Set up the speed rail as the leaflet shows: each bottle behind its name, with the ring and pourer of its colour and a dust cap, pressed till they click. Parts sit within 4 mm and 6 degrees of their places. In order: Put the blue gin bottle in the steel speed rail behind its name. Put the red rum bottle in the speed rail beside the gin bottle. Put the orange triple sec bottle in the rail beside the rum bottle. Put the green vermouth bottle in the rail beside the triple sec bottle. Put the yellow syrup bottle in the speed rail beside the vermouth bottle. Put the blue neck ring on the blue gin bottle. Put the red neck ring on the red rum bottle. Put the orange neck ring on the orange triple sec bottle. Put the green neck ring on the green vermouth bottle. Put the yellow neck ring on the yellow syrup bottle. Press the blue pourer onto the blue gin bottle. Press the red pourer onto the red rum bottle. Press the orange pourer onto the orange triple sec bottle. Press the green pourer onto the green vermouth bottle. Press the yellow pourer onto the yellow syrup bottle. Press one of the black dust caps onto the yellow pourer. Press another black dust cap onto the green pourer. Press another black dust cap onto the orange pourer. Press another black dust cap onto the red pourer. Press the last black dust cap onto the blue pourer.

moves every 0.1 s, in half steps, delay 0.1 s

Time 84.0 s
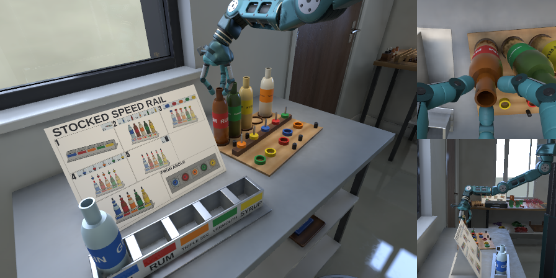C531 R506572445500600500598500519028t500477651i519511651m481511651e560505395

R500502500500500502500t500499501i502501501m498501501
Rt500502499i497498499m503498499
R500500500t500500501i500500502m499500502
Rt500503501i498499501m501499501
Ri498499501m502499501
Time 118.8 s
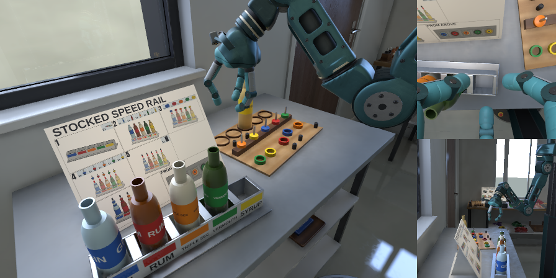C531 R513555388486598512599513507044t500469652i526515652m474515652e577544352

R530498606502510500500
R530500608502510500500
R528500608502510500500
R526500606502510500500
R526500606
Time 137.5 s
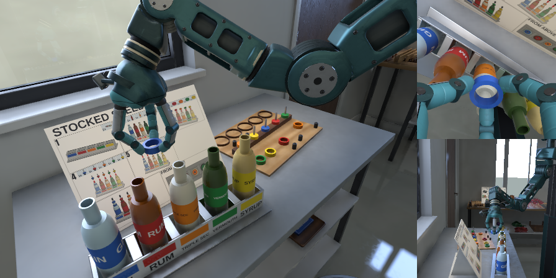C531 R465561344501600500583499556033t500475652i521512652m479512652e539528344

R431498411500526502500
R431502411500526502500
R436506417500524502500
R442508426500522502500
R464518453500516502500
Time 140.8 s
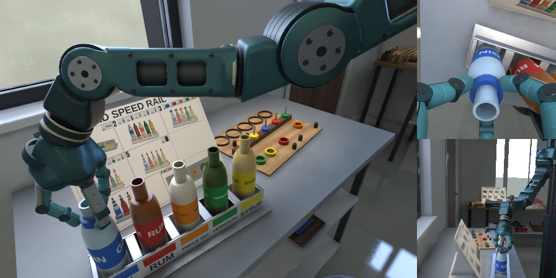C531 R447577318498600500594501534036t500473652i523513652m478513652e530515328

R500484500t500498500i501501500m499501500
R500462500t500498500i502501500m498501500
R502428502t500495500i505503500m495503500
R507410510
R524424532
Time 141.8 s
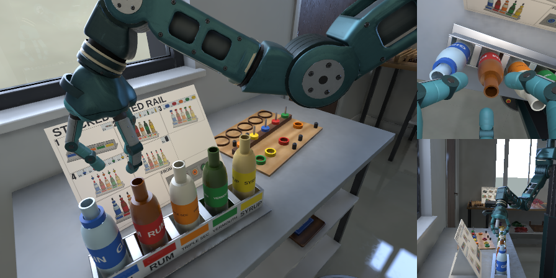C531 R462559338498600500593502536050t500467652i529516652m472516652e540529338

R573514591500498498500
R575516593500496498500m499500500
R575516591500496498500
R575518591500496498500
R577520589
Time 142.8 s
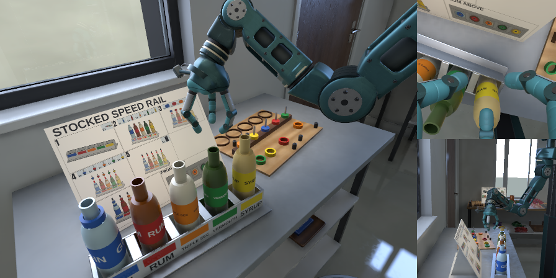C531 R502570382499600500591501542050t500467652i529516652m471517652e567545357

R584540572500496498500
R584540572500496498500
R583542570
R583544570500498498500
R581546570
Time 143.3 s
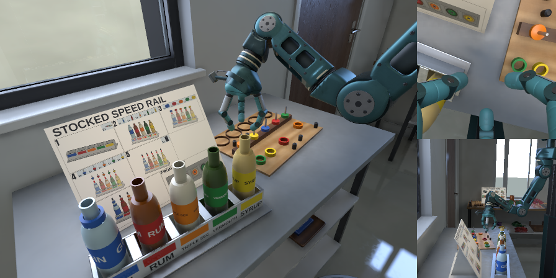C531 R524581400500600499590501544050t500467652i529516652m471517652e579549362

R580544572
R582546572
R580548572
R580548572
R578546572
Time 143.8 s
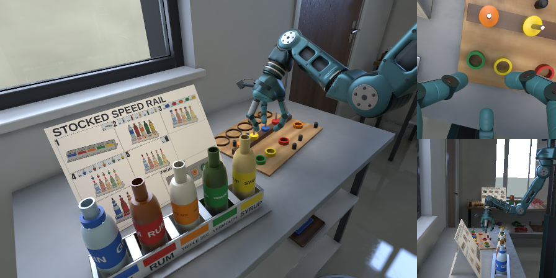C531 R545593419500600499590501545050t500467652i529516652m471517652e587548368

R578546572
R577548570
R571556565
R558564554
R536558531
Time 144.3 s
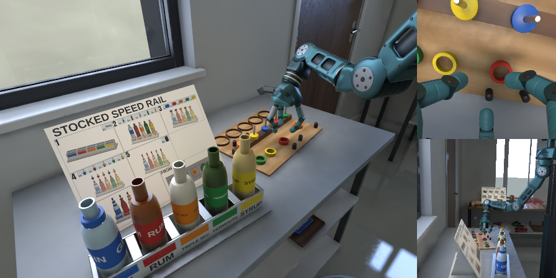C531 R564607436500600499590501545050t500467652i529516652m471517652e593542380

R515546511
R502526502
hold
hold
hold
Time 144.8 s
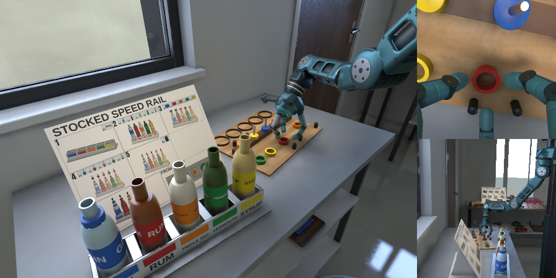C531 R566613438500600500590500545050t500467652i529516652m471517652e594541382

R498514500500502500500t500502500i498499500m502499500
R494526500i497498499m503498499
R496532500t500507498i490494497m509495497
R498528500t500501500i499500500m501500500
R500518500t500506498i494496498m506496498
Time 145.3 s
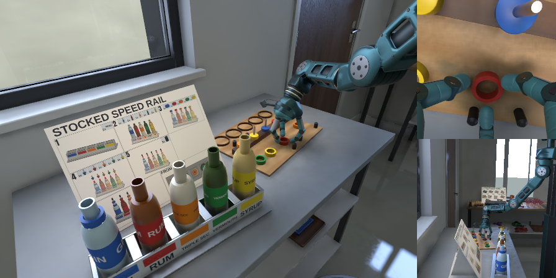C531 R565619438500600500590500544038t500471651i523513651m477513651e593539385

R500508500t500498501i504502502m497502502
hold
Rt500499501i500500501m500500501
Rt500508498i490495497m510494497
Rt500514495i482490492m518490492
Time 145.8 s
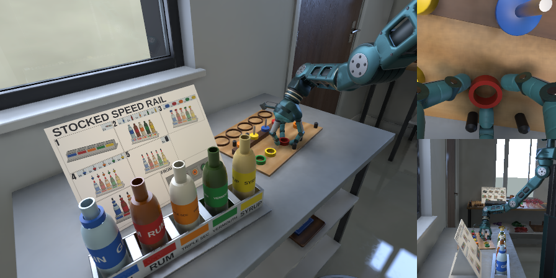C531 R565620438500600500590500544036t500472652i522513652m478513652e593539385

Rt500515494i481489491m519489491
R500496500i483490491m517490491
R500482500
R498466498
R487440487500506500500
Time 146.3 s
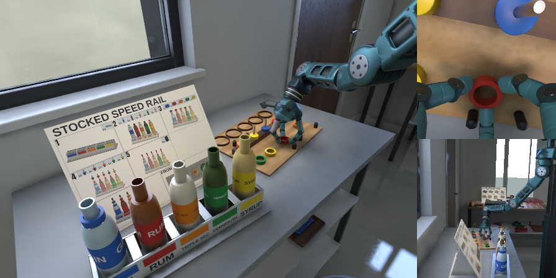C531 R565617438500600500590500544032t500474651i520512651m479512651e593540383

R472424472500512500500
R452428449500520500500
R435444433500526500500
R424454423500524500500
R422454424500518500500
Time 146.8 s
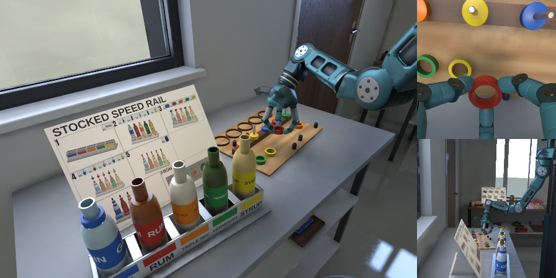C531 R552600425500600501596500528032t500474651i520512651m479512651e591549368

R424450427498502500500
R427446433498486500500
R425444433498478500500
R425444433500478500500
R425444433500478500500
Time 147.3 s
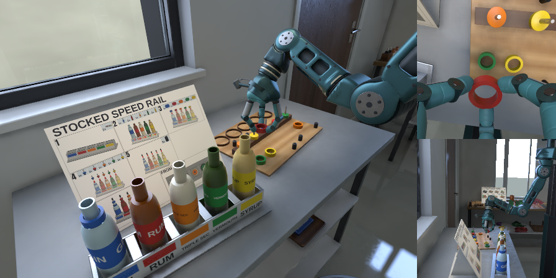C531 R533586407501600501593499537032t500474651i520512651m479512651e584550361

R425444433498478500500
R425444433498478500500
R427448431498478502500
R427452429498476502500
R426456425498478500500
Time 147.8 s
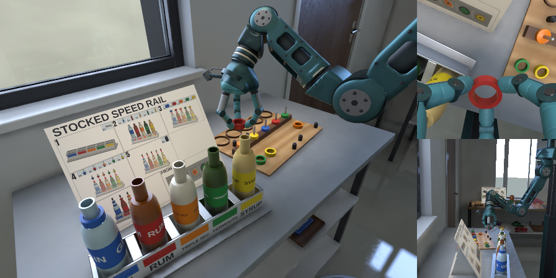C531 R513573389500600500584500555032t500474651i520512651m479512651e572546360

R424462423500484500500
R424466421500492500500
R426470419498500500500
R426474417498506500500
R428482415500510502500
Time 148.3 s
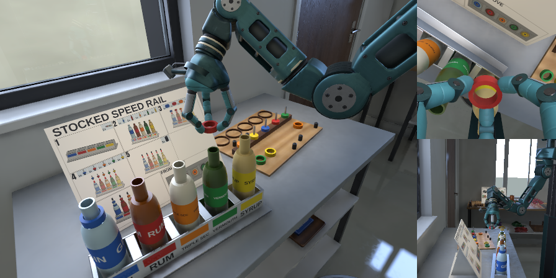C531 R494564369501600500580499559032t500474651i520512651m479512651e558541354

R427484413500512502500
R429490411500512502500
R429490409500510502500
R429492411500510502500
R431494413500512502500
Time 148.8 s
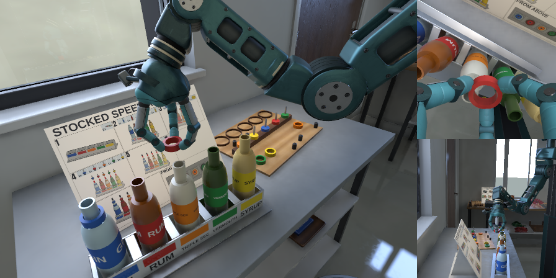C531 R475561346501600501586499551032t500474651i520512651m479512651e547535343

R436498419500510502500
R445504428498508502500
R465518454498506502500
R482528479
R496522496
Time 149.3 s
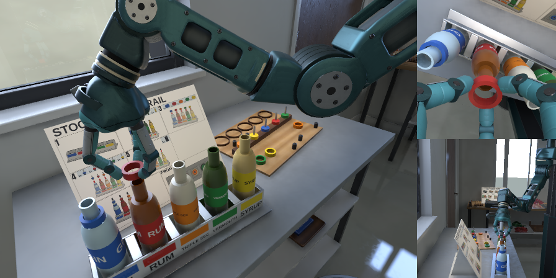C531 R463564330501600500589499545032t500474651i520512651m479512651e541530335

R500508502
hold
hold
R506502500
R510508499500500502500
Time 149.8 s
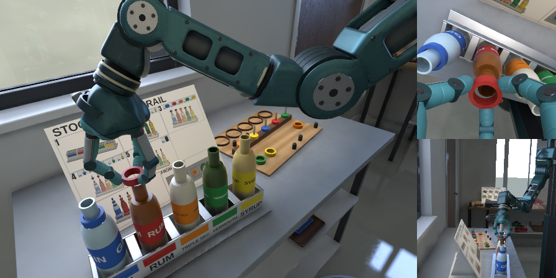C531 R464565331500600500589500545032t500474651i520512651m479512651e541531335

R508520499
R504532502500500502500
R502544502
R500548500
R500538500
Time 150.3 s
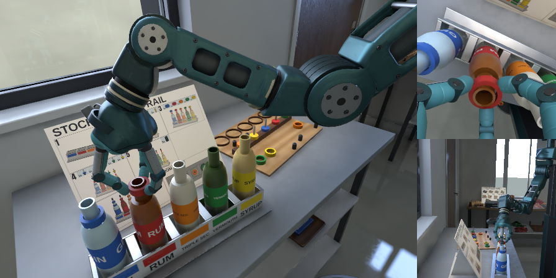C531 R465574331499600500589501545032t500474651i520512651m479512651e545534335

R500526500
R500512500
hold
hold
hold
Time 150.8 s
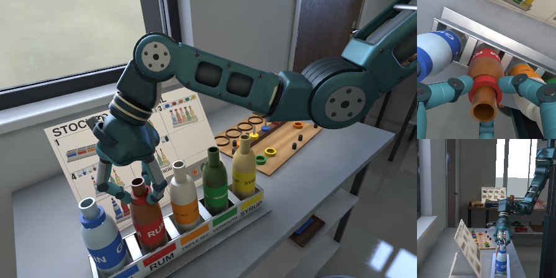C531 R465577331498600500589502545032t500474651i520512651m479512651e545535335

R500502500t500507498i492495497m508495497
Rt500499500i499500500m501500500
R502500500i501500500m499500500
R502496500t500499500i501501500m499501500
R500484500t500498500i501501500m499501500
R500466500t500498500i502501500m498501500
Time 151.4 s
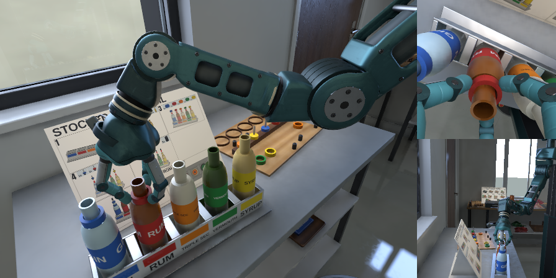C531 R465576331499600500589501545037t500472652i522513651m477513651e545535335

R500434502t500497500i502501500m498501500
R506414506t500498500i504502500m497502500
R522422524500506500500t500498501i504502501m496502501
R542448547502514500500t500498501i504502501m496502501
R559478568502520500500
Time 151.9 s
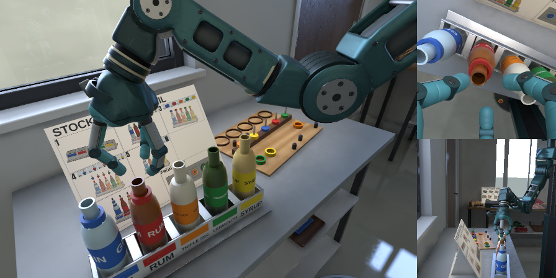C531 R469559335498600501591502541046t500468652i527515652m473516652e544533337

R570498579500522500500
R576510583500524500500i501501500
R576510585502524500500
R574510583502524500500
R574510583502524500500
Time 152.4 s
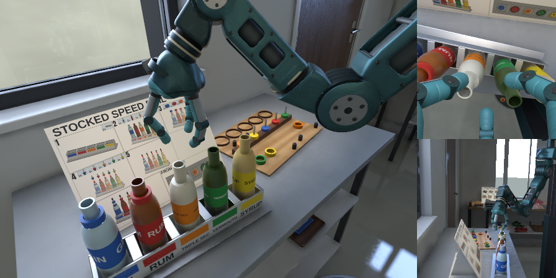C531 R488560356496600502598503522049t500467652i529516652m472516652e557543345

R574510583502524500500
R574510585502524500500
R574512585502524502500
R574516583502524502500
R574520583502524500500
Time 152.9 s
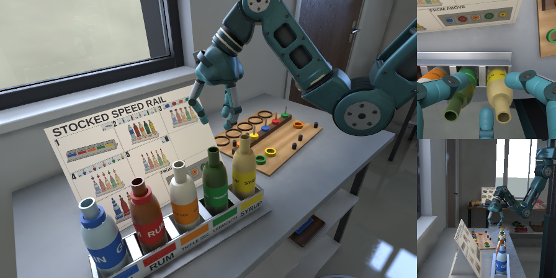C531 R507563378495600504600505500049t500467652i529517652m472516652e571549351

R572522583502522500500
R570526583502516500500
R570530581
R568534581502504500500
R568538579502502502500
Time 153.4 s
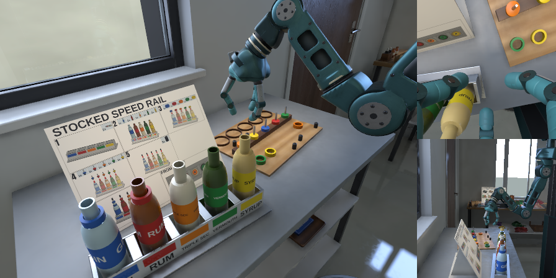C531 R527571401495600505599506488049t500467652i529517652m472516652e582552355

R568540579502504502500
R568542579
R568544579
R568542577502504502500
R568542577502506502500
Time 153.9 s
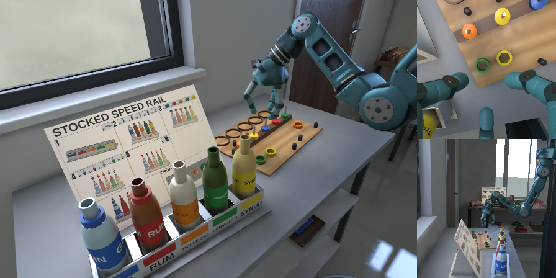C531 R543581420494600506599507486049t500467652i529517652m472516652e590552360

R568542577502510502500
R570542577502518502500
R570542577502524502500
R572540575502528500500
R572540575502530500500
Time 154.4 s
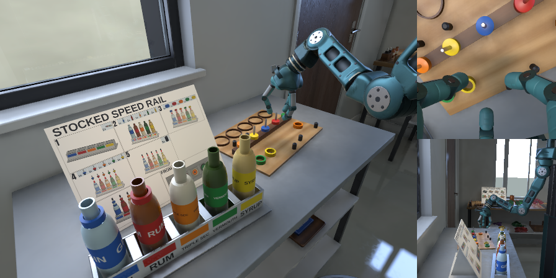C531 R561592440493599507595509470049t500467652i529517652m472516652e596550367

R572540575502530502500
R572540575502528502500
R572540575502528500500
R572540573502528500500
R565542567502528502500
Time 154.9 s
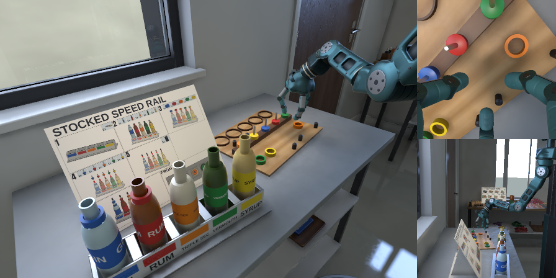C531 R580602459494599509584510447049t500467652i529517652m472516652e601544378

R554546558502524502500
R533546536502514500500
R513538515
R500522502
R498506500
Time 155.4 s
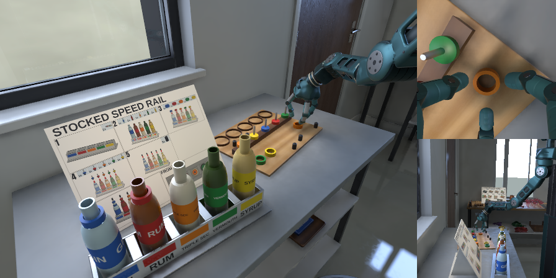C531 R588612467494599510577511437049t500467652i529517652m472516652e604538387

R498500498502500500500
hold
hold
R498506500
R496514500t500502500i498499500m502499500
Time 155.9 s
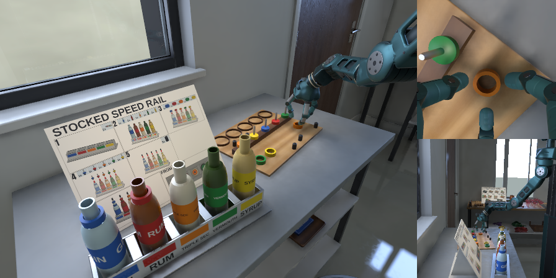C531 R588613467494599511577511438049t500467652i529517652m472516652e604539386

R498524500t500503499i497498499m503498499
R498530498t500508498i490494497m510494497
R500528498t500501500i499499500m501499500
R500520500t500505498i494496498m506497498
Rt500497501i504502502m496502502
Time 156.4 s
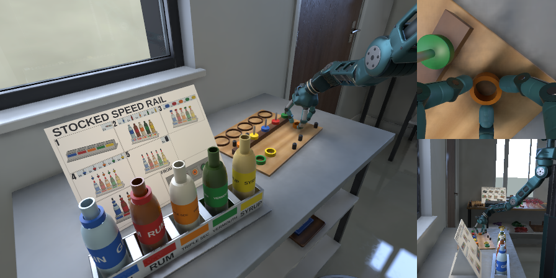C531 R588619467495599511577511438037t500472651i523513651m477513651e604535390

R500504498
R500502498t500496502m495503502
Rt500501501i499499501m500500502
Rt500505500i496498500m502499501
Rt500506500i495497500m503499501
Rt500506500i495497500m504498501
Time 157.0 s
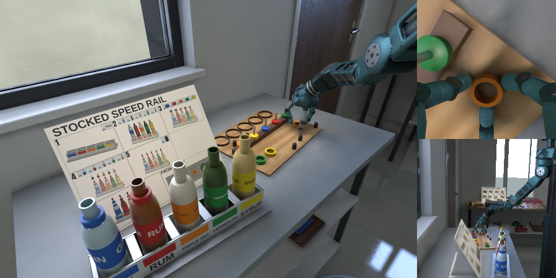C531 R588619467494599511577511438037t500473653i524514653m478513652e604535390

Rt500501499i498499499m501500500
Rt500507496i490494495m508495496
Rt500513494i483490491m516491492
Rt500517493i479488489m520489490
R500498502500500500500
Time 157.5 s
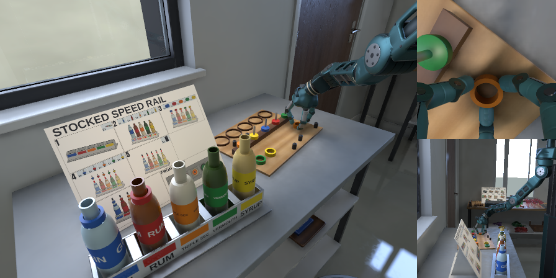C531 R588620467494599511577511438033t500475652i522512652m479512651e604535390

R500484502
R498466500
R487442487500494500500
R474424470500488500500
R454428447500480500500
